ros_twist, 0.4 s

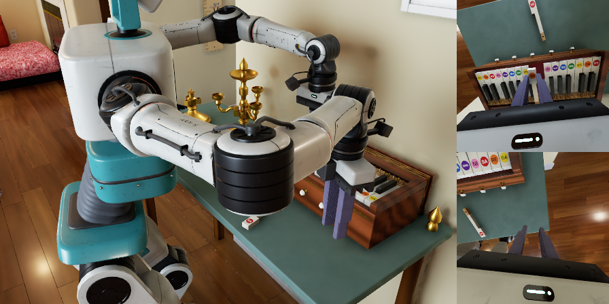R 399 -350 148, 0 0 -100, 0 -100 0, 32. L 509 -88 166, 5 -5 -100, -29 95 -6, 21. Base. Camera 27 -876 658, 25 84 -48, 96 -29 -2

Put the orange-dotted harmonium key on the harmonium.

right_twist: {linear: {x: 0.000, y: 0.000, z: 0.000}, angular: {x: 0.00, y: 0.00, z: 0.00}}
right_gripper: {position: 0.032}
left_twist: {linear: {x: 0.000, y: 0.001, z: -0.006}, angular: {x: 0.00, y: 0.00, z: 0.00}}
left_gripper: {position: 0.000}
cmd_vel: {linear: {x: 0.000, y: 0.000}, angular: {z: 0.000}}
